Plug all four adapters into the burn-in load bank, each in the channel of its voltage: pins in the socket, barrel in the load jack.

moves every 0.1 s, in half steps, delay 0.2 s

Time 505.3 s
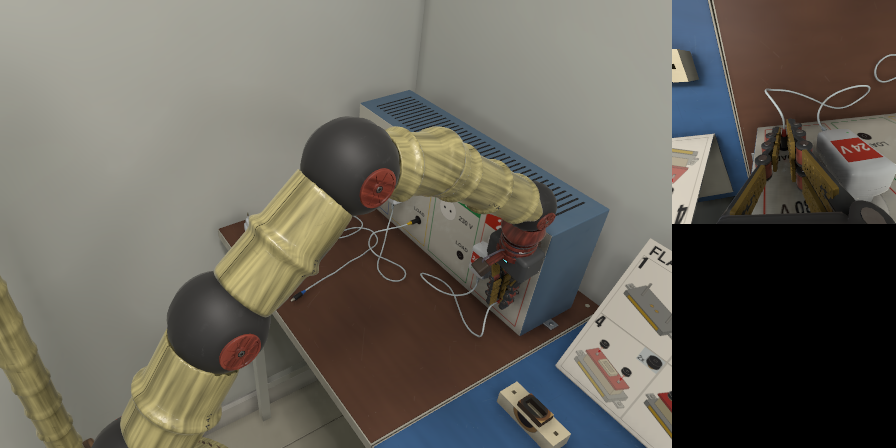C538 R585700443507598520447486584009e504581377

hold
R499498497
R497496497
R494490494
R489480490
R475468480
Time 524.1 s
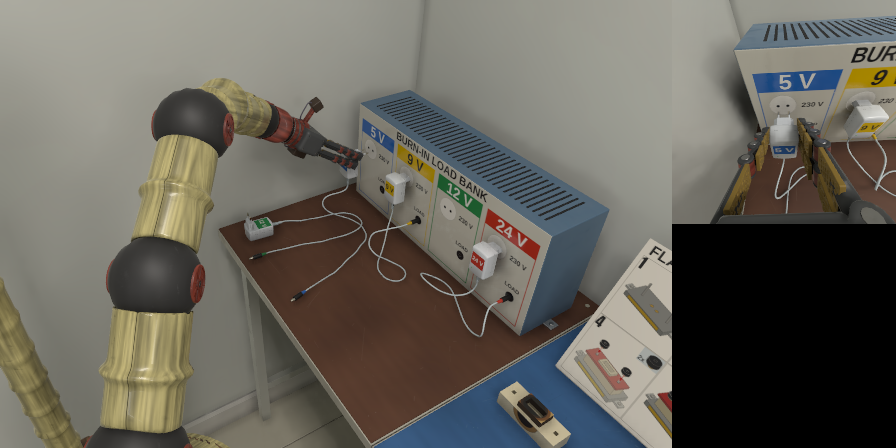C538 R509680547569558543553499415042e451593421

R518496509
R514492507
R511494504
hold
hold
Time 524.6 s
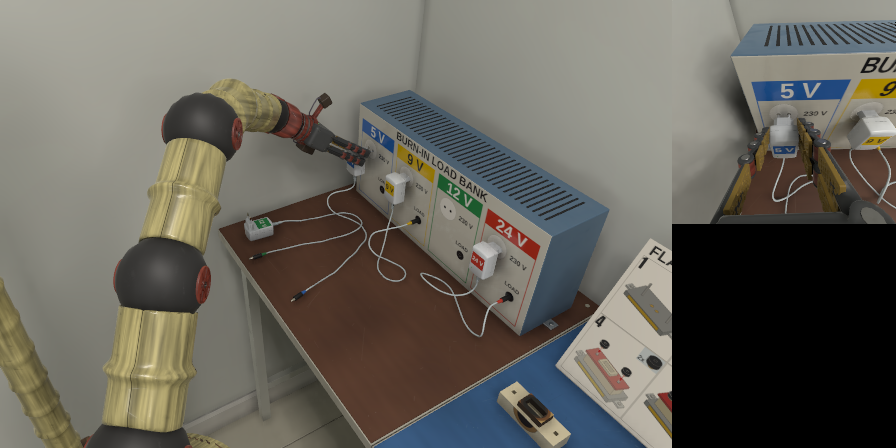C538 R513679549569559542554498416042e453596423

hold
R509494503
R516496508
R522496510
R525496513
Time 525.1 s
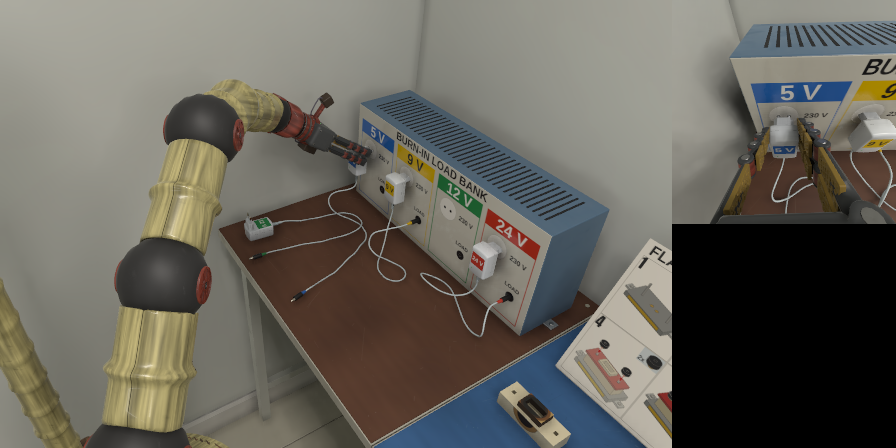C538 R515679550569559543554498416042e454597423

R523496513
hold
R506496502
R498496495
R496496494
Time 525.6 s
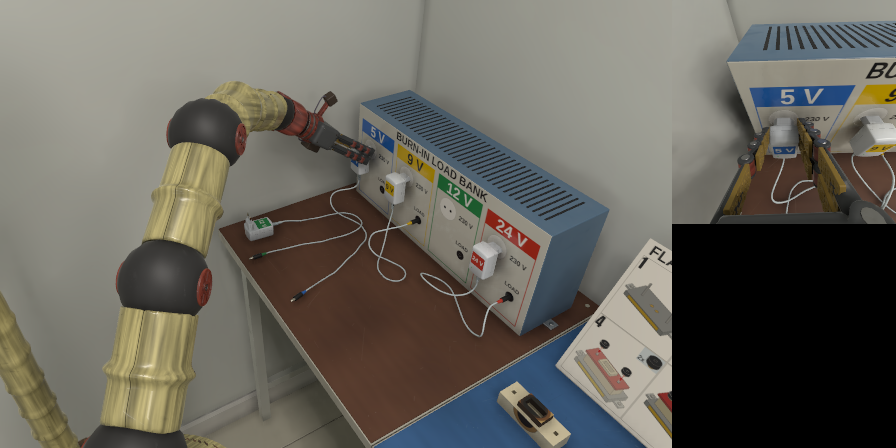C538 R516679551569559542554498416042e455599425

hold
hold
R501496496500500500500
R501496496500500500519
hold
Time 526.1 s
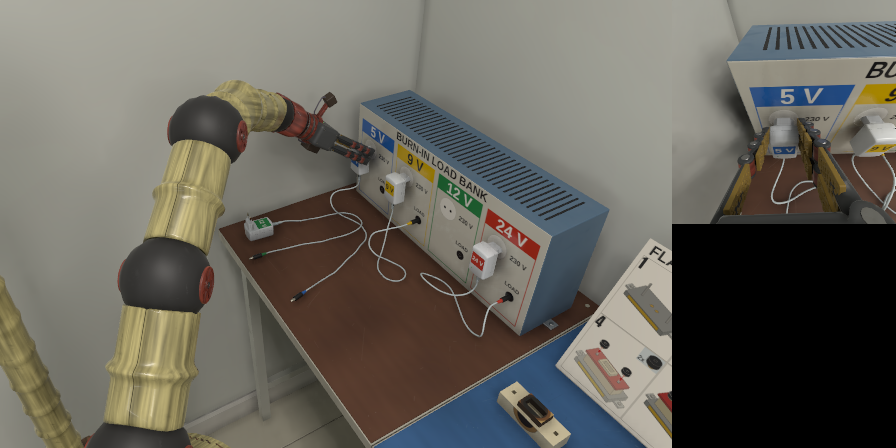C538 R516679551569559543554498416042e454597424

hold
hold
hold
hold
hold
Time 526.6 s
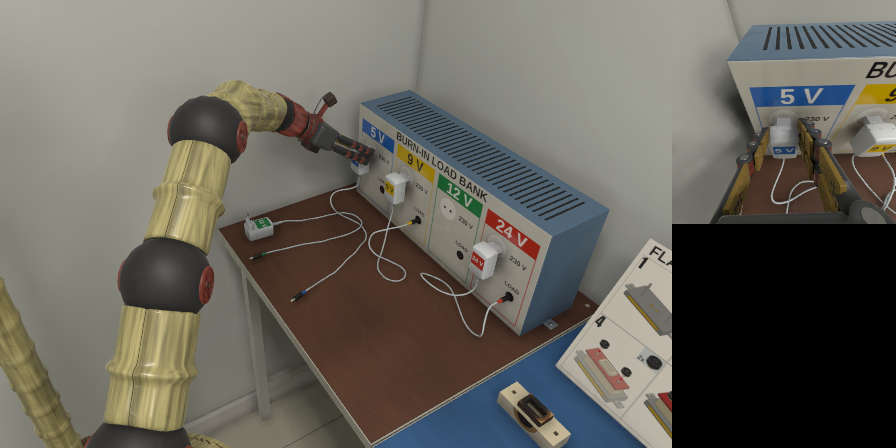C538 R516679551569559543554498416047e454598424

hold
hold
R489492490
R475488480500500500467
R457482465499500502500
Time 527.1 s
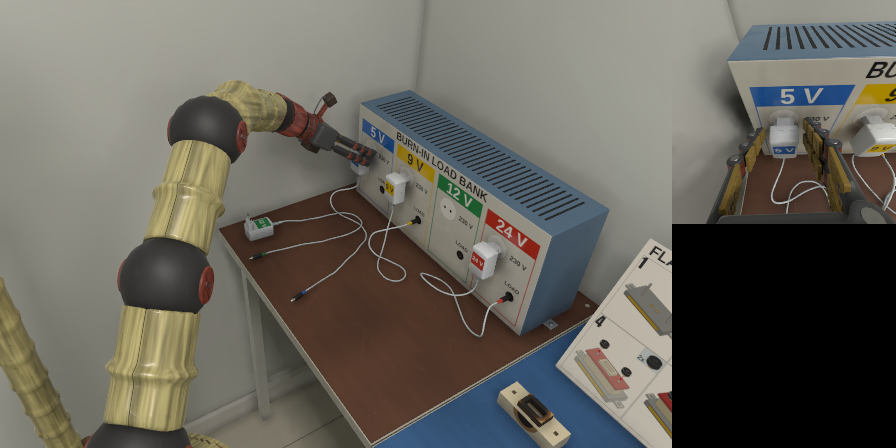C538 R515679551569559543554498416061e454597423

R446478451497500503500
R442484430487500508500
R448494413478498513500
R458502398472496518500
R466510388469496521500
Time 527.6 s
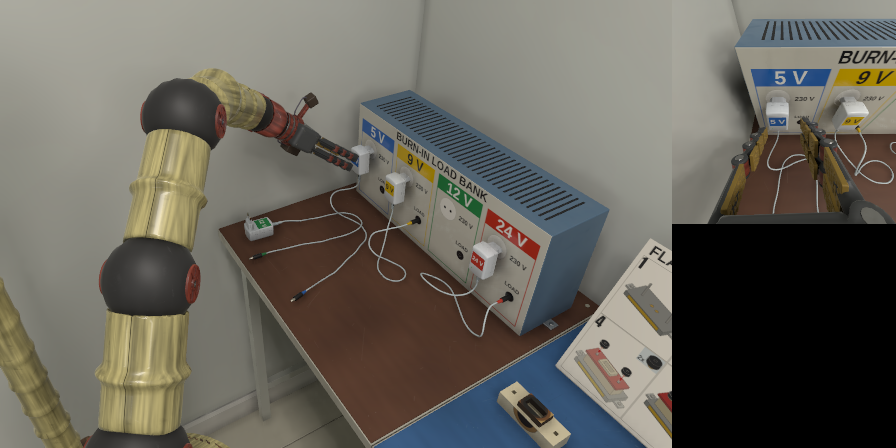C538 R502676536565565538555494417045e448585413

R470514383468494523500
R472518384468494524500
R475524382470494525500
R476530385471496528500
R476536385472496530500
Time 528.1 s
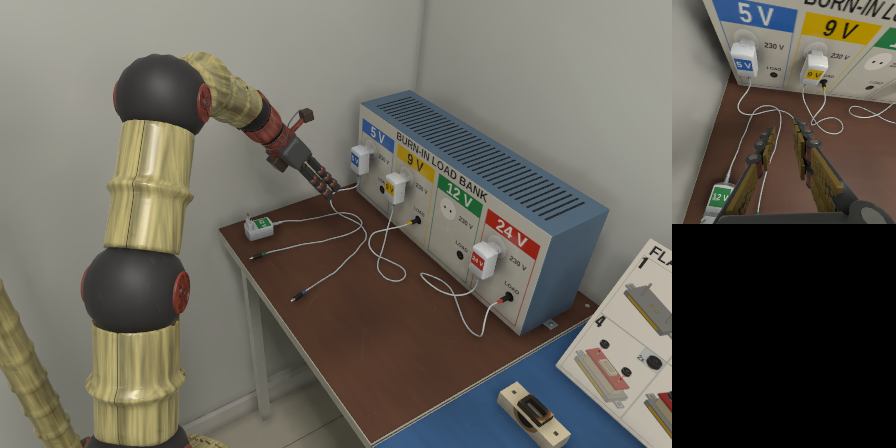C538 R494680508551583523561484423028e449574400

R476542389473496533500
R479552394474496535500
R479560401477496541500
R479570416480496544500
R483572434484498543500
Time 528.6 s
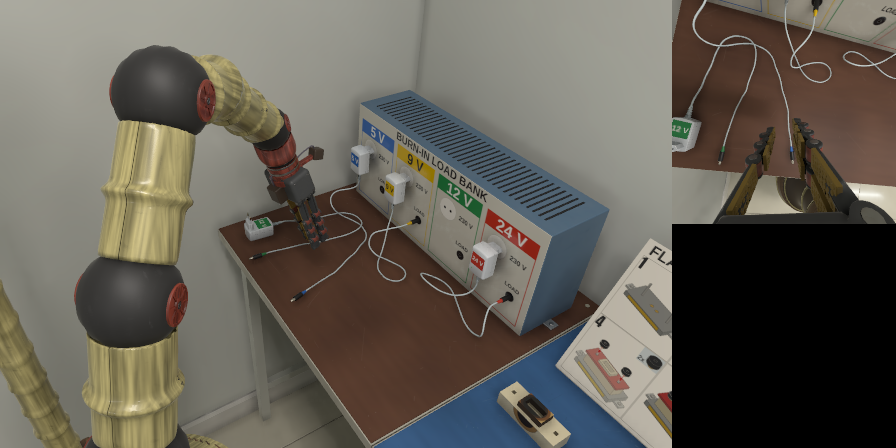C538 R488695476520598502570487430028e454567389

R488562457489498536500
R492542476493500525500
R496520488
R498502495501500504500
hold
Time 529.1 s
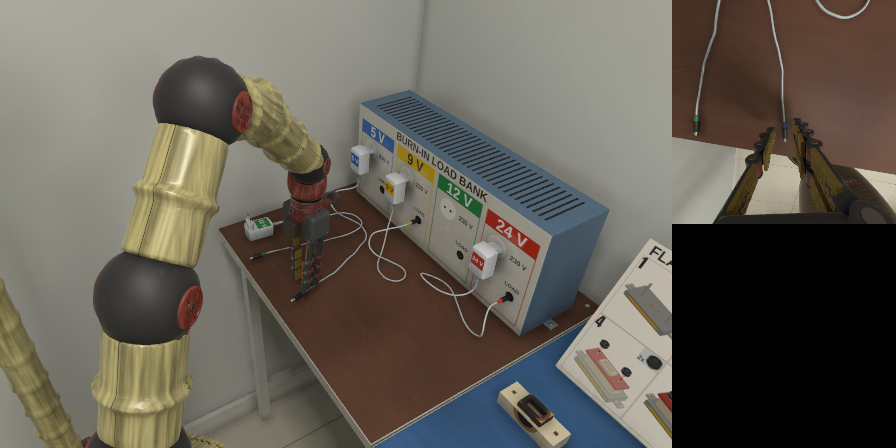C538 R485709466494600493572499431028e462571394

R501496496
hold
hold
R500498500
R500498500
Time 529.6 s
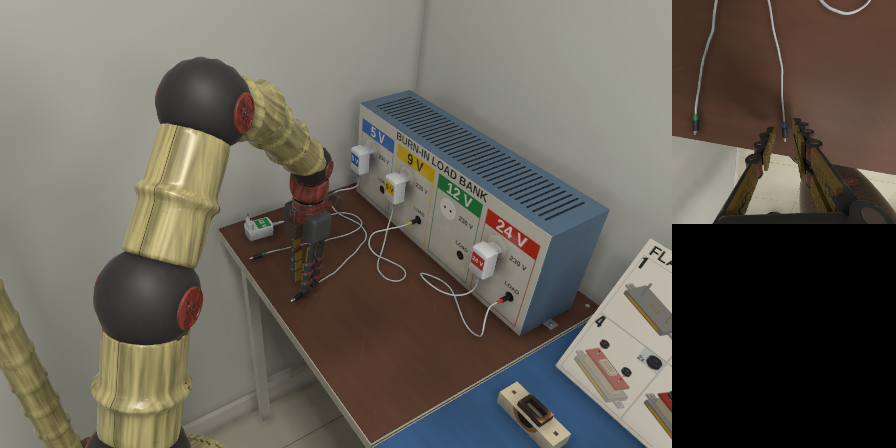C538 R485709466493600493572500431028e463572394

R501498498
hold
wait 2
R499502496
R498510495
R498520495498500499500
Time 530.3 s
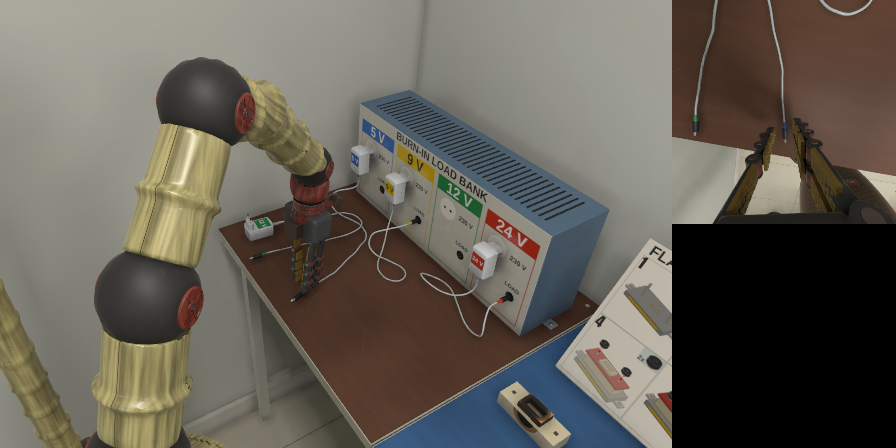C538 R485709467493600493572500431028e463572394

R498524495
R498524495
R499520496
R499514496
R501508496
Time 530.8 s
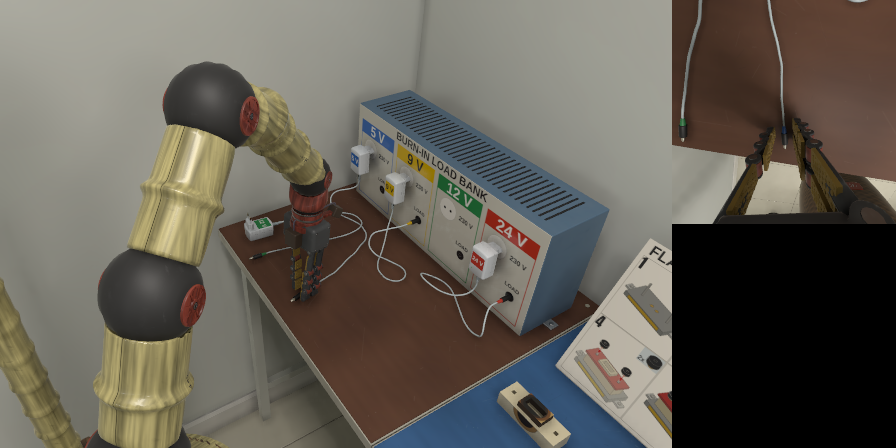C538 R484716466493599492572499431028e463574397

hold
R499506497500500500472
hold
hold
hold
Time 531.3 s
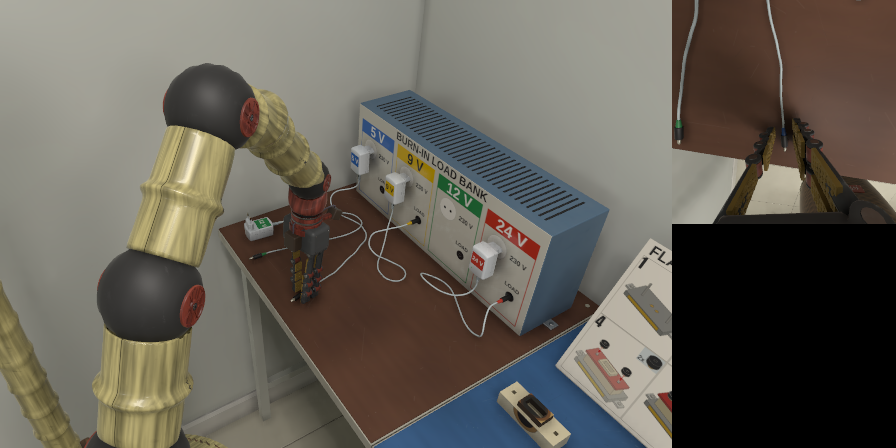C538 R484717466494600493572499431028e463575398

hold
hold
hold
hold
hold
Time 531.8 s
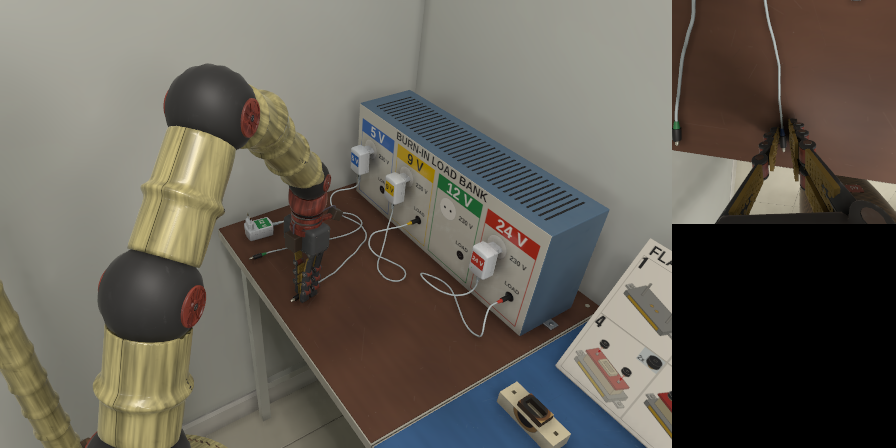C538 R485717465495600492572498431011e463575398

hold
hold
hold
R499494497
R499484497
R503464499502508501500
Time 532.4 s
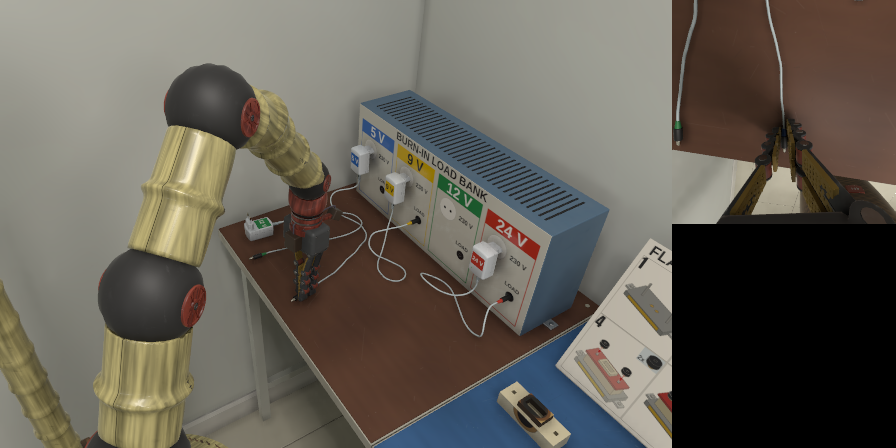C538 R485717466494600493572499431009e463575398

R505446504501520498500
R510434519501540496500
R515434535502560494500
R519440554502578494500
R520450569503588497500
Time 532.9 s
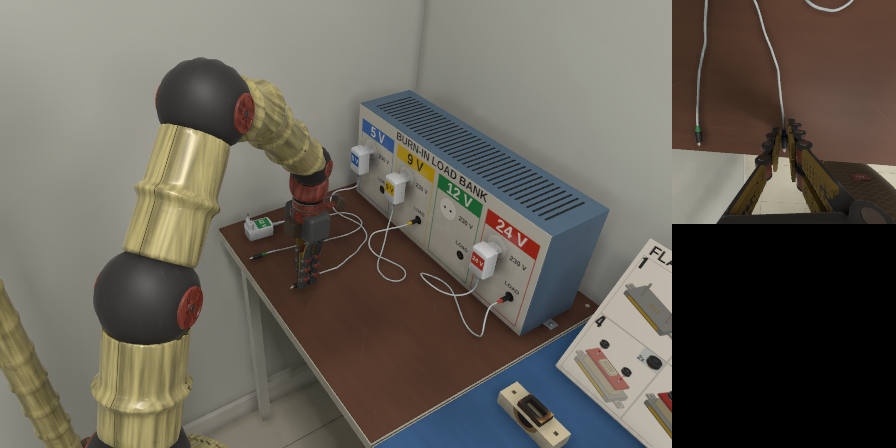C538 R486705469494600495555499417009e462571393

R519462577504590499500
R518472579504590499500
R517480576506592502500
R518486574505592504500
R521488571505592504500
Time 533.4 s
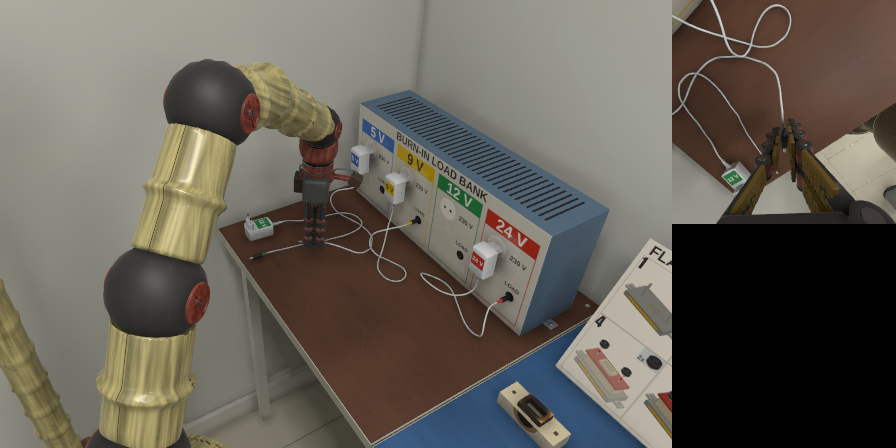C538 R491695489495600501476500403009e464576401

R522492570504592506500
R521496565504592506500
R525498560504592506500
R526498556506592506500
R528500553505592508500
